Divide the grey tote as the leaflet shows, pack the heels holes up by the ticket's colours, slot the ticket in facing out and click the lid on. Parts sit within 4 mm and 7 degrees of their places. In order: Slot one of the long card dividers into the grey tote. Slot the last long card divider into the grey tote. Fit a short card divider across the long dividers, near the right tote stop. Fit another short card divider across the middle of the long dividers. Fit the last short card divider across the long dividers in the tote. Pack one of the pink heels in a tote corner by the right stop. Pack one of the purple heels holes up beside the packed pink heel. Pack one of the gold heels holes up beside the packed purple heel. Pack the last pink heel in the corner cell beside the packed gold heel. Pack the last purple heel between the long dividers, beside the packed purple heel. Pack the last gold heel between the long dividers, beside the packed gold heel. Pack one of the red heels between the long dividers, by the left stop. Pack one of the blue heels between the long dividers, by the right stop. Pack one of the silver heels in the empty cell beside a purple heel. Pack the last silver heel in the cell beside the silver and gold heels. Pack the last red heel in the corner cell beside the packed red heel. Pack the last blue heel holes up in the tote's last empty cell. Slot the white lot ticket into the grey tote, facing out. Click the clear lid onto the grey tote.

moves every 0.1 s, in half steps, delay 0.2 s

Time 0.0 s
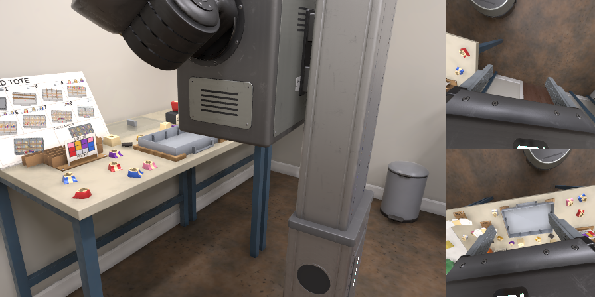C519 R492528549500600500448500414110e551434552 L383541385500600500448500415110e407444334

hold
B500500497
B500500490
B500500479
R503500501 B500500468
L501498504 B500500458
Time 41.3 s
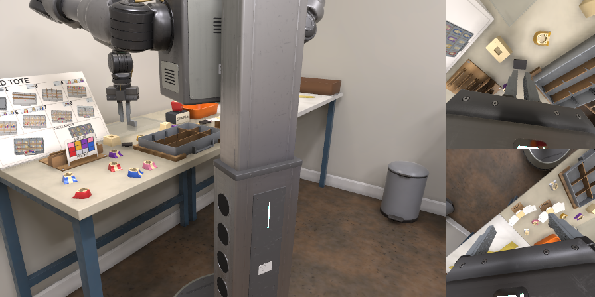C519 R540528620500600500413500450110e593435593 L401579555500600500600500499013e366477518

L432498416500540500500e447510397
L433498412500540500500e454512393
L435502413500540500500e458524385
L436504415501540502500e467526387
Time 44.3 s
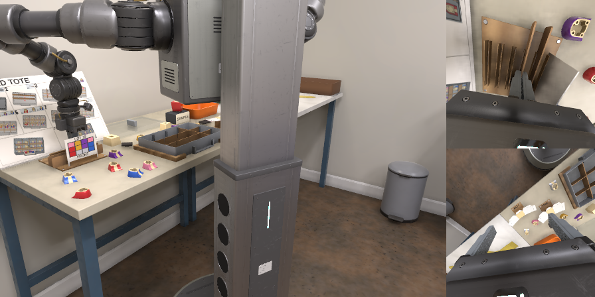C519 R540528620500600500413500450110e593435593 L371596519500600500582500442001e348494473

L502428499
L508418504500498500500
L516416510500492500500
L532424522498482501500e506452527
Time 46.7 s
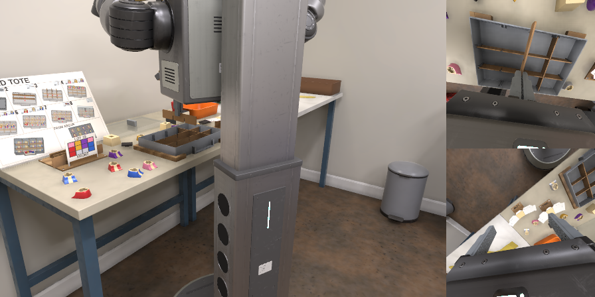C519 R540528620500600500413500450110e593435594 L458577564500600499560501580001e406480551

L499516498
L497504499500500500500
L500500500
hold
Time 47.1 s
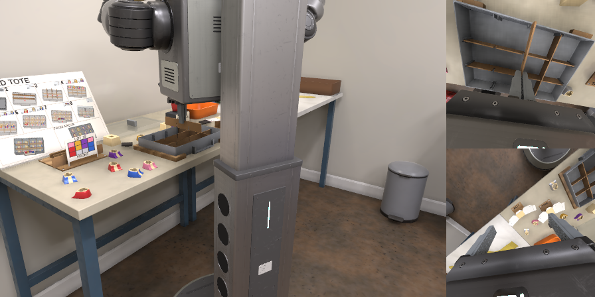C519 R540528620500600500414500450110e593435594 L459582564500600500558500581001e407484552

L500502500
L498518501
L500536500
L500556500
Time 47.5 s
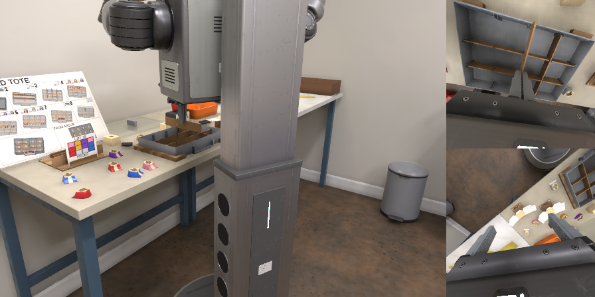C519 R540528620500600500413500450110e593435594 L459583564500600500558500581001e407485553

L500564500
L500560500
L500544500
L499524498
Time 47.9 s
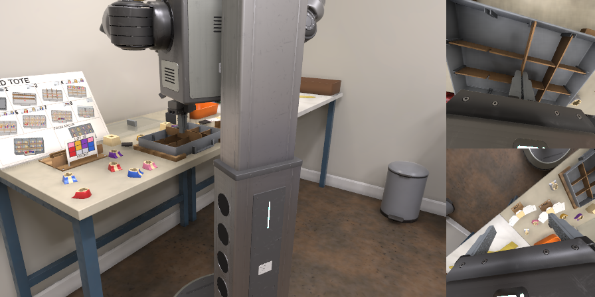C519 R540528620500600500413500450110e593435594 L459594564500600499558501581001e408494553

hold
hold
hold
L500500500
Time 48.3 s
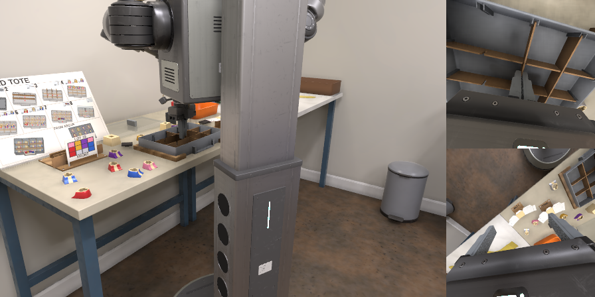C519 R540528620500600500413500450110e593435594 L459597564500600500558500581001e408497553

hold
hold
hold
L500500500500500500512
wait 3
L499500498
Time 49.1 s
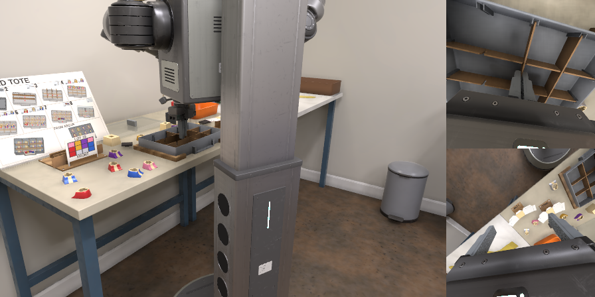C519 R540528620500600500413500450110e593435594 L459597564500600500558500581013e408497554

hold
L499492498
L500472500
L496450499500502500500
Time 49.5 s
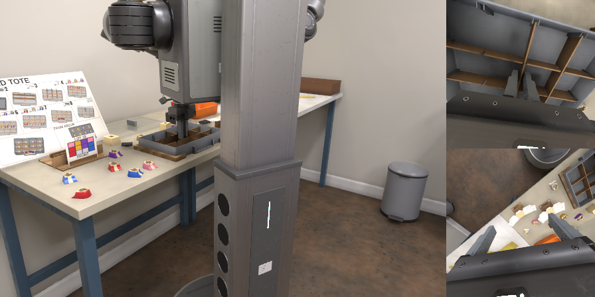C519 R540528620500600500413500450110e593435594 L459597564500600500558500581013e408497553

L487434492500508500500
L469434480500518500500
L445444465500530500500
L423462453500540500500
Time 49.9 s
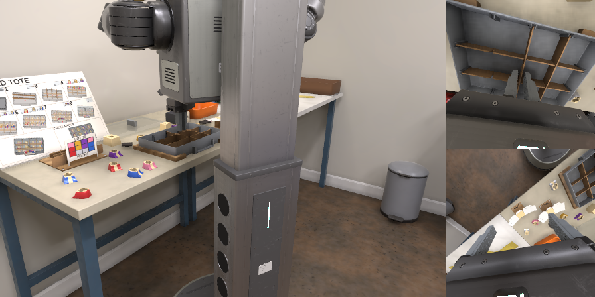C519 R540528620500600500413500450110e593435594 L457587563500600500561500579013e406490553

L413474448500548500500e421464447
L405480444500552500500e411468436
L404482442498554501500e413476429
L402484440498554501500e409482417
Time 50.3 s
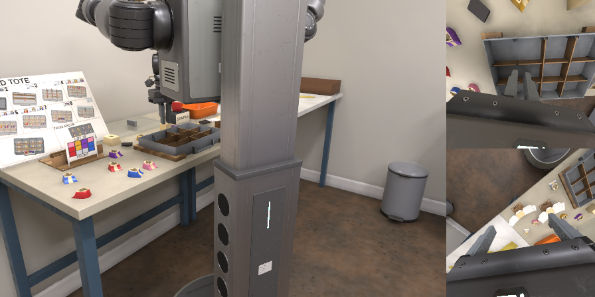C519 R540528620500600500414500450110e593435594 L439579553500600501584500555013e388479541

L399488439498554501500e411486408
L399488439500554500500e414488397
L399488437500556500500e419490387
L399486439500556500500e427492380
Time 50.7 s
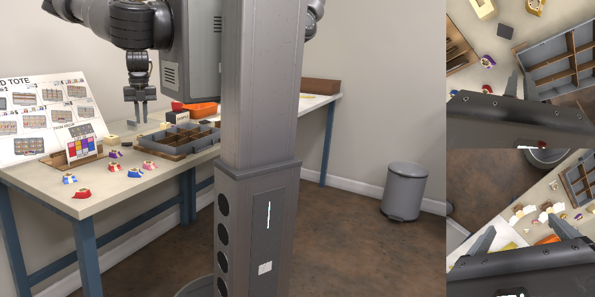C519 R540528620500600500413500450110e593435594 L419576541500600500598500520013e370477523

L399486439498556501500e436496375
L397488440498556501500e442500367
L399492439500556500500e453506364
L402496442501554502500e464510371
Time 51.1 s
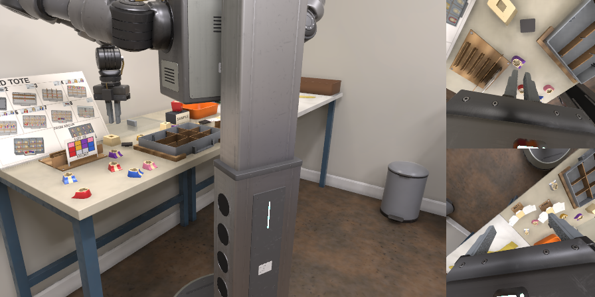C519 R540528620500600500413500450110e593435594 L399573529500600500598500481013e355476498

L406504441501552502500e478516381
L423510453500544500500
L446520469500532500500
L472522484499518503500
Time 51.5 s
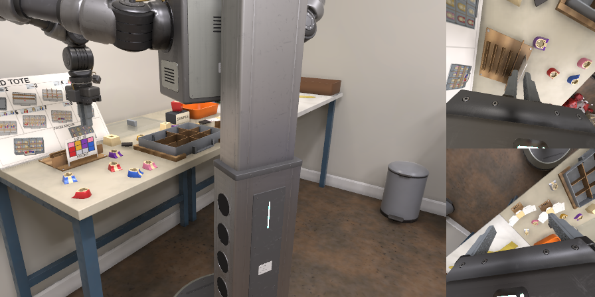C519 R540528620500600500413500450110e593435594 L380574518501600500586500449013e349479473

L490514495
hold
L501498502500500500500
hold
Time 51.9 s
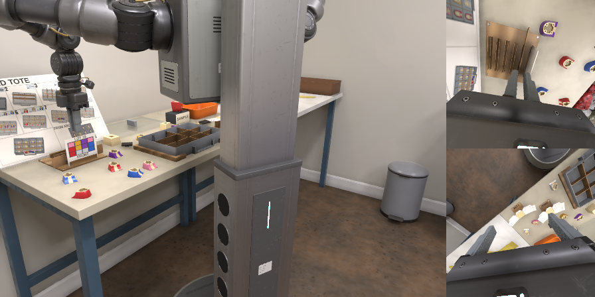C519 R540528620500600500413500450110e593435594 L376577516500600500582500442013e349481470

hold
L497516499
L497532499
L497552499e494542502
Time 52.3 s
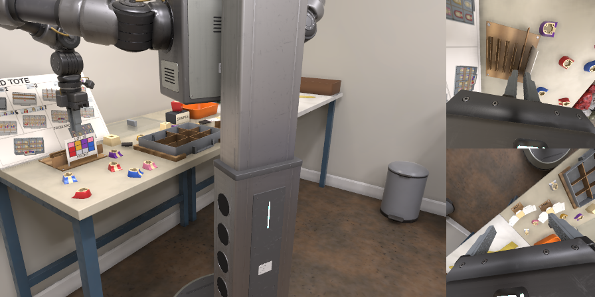C519 R540528620500600500413500450110e593435594 L376577516500600500582500442013e349481470

L497560499e494548502
L499566496
L499562498
L502550499
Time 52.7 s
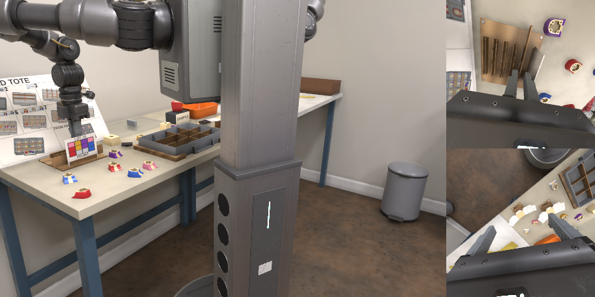C519 R540528620500600500414500450110e593434594 L376589516500600500582500442013e348490471

L503534501
L500518500
hold
hold
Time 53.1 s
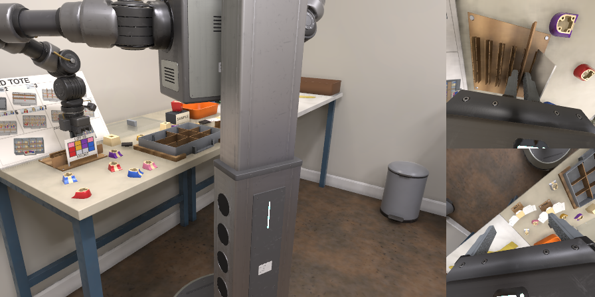C519 R540528620500600500413500450110e593435594 L376597516500600500582500442013e348494473

hold
hold
L502498499500500500487
hold
L500500500
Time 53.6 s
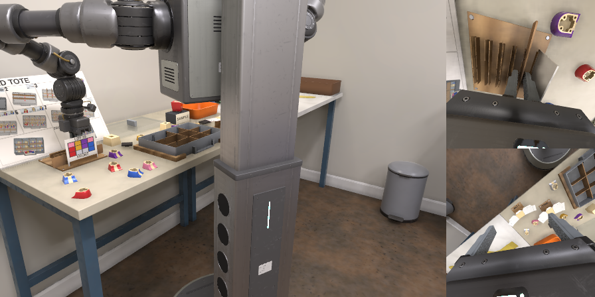C519 R540528620500600500413500450110e593435594 L376597516500600500582500442013e348494473

hold
L499490503
L499470503
L499446503
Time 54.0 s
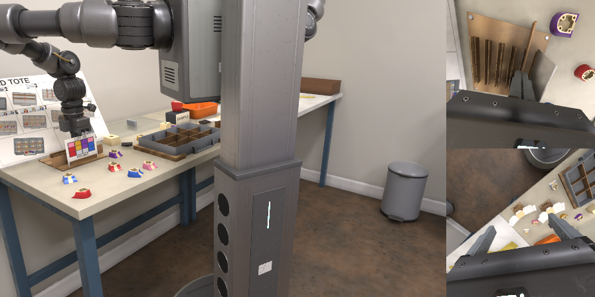C519 R540528620500600500413500450110e593434594 L376597516500600500582500442001e348494473

L501426502
L506416505500498500500
L511414515500492500500e506444505
L523422533500480500500e508446531
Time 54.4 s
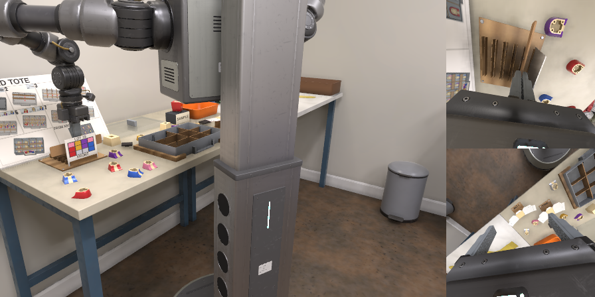C519 R540528620500600500413500450110e593434594 L376583516500600500582500443001e348487470

L538434553500468500500e513450563
L552452572500458500500
L560472584500452500500
L565486589500446500500
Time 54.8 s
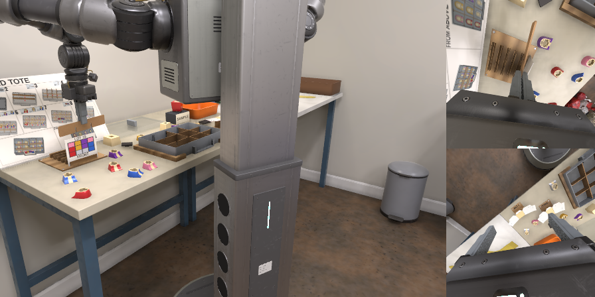C519 R540528620500600500413500450110e593435594 L383570525500600500592500460001e350477480

L573496588499442498500
L582500581500438500500
L592500572500436500500e552492614
L599500555500436500500e557492604
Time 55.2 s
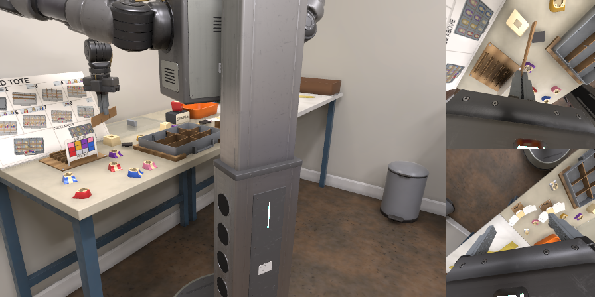C519 R540528620500600500413500450110e593435594 L395568541500600500600500492001e355475498

L606498538502436499500e561494594
L613500521502436499500
L616500508502440499500
L615508498500442500500
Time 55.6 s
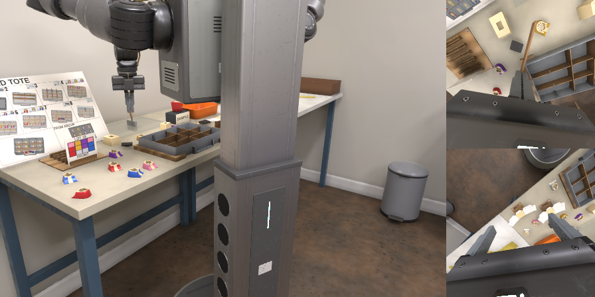C519 R540528620500600500413500450110e593435594 L416568551500600500593500536001e367474520

L613514494500442500500
L603532493499448498500
L584552495499456498500e574544563
L556560497500470500500
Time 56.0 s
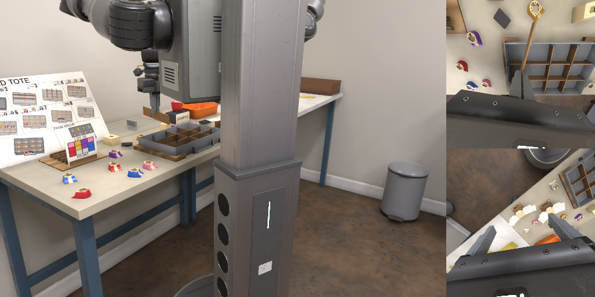C519 R540528620500600500413500450110e593435594 L439570550499600500572500570001e383476537

L527552498
L510534497500496500500
hold
hold
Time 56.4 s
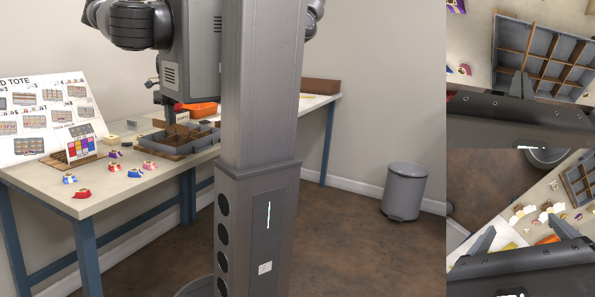C519 R540528620500600500413500450110e593435594 L449581550499600500559501581001e395485547

hold
L500500500
L498504501
L498520501
L500538500501500497500
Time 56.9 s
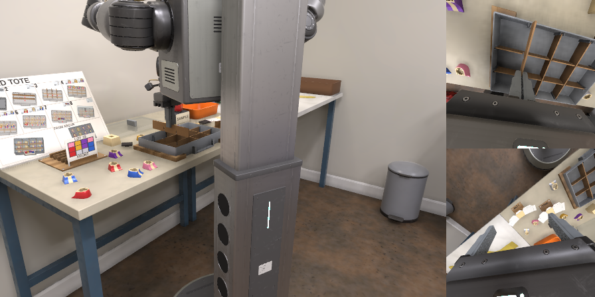C519 R540528620500600500413500450110e593435594 L449582550499600500559501581001e395487547

L502556499
L500564500
L500558500
L500544500
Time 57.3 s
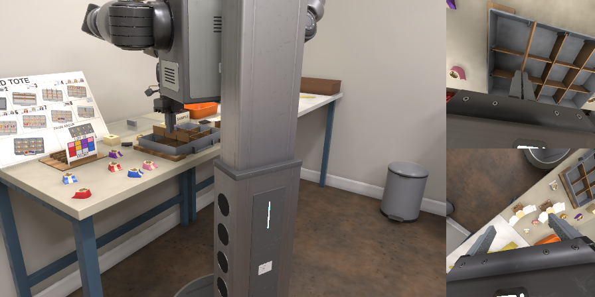C519 R540528620500600500413500450110e593435594 L449588550500600500559500581001e395493547

L500522500
L499508498500500500500
hold
hold
